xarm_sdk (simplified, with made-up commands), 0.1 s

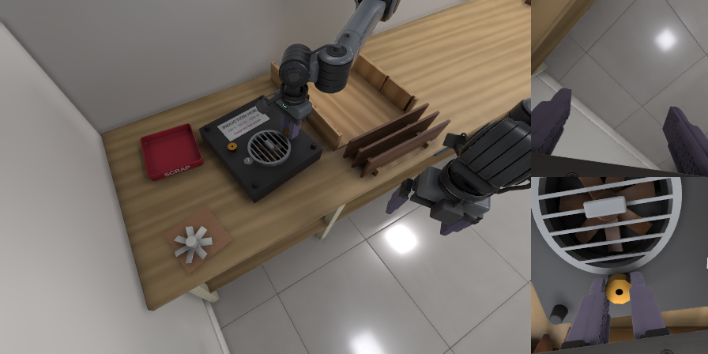R 293 -336 80, 0 0 -100, -42 -91 0, 24. L 463 7 162, 0 0 -100, 0 100 0, 94. Base. Camera 764 -181 628, -46 -23 -85, -43 90 -1
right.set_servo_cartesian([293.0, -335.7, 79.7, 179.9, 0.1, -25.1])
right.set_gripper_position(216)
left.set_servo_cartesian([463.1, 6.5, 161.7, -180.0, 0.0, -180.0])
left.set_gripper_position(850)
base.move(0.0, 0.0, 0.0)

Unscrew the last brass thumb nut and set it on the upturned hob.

right.set_servo_cartesian([293.9, -336.2, 79.6, 179.9, 0.1, -12.6])
right.set_gripper_position(0)
left.set_servo_cartesian([463.2, 6.6, 161.8, -180.0, 0.0, -180.0])
base.move(0.1, 0.2, 0.0)
